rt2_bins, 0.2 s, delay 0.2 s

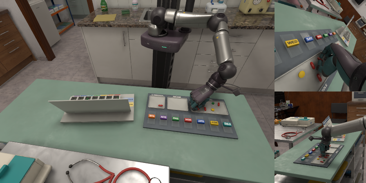R 428 398 808, 3 -3 -100, 78 -62 4, 0, tips 17 34 106, 19 55 107, 6 44 69, -10 41 61, -21 40 55. Base. Camera 988 385 1414, -61 -38 -69, -50 87 -4

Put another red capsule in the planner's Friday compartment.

0 128 128 137 128 128 128 254 128 128 128 128 128 128 128 128 128 128 128 128 128 128 128 128 128 128
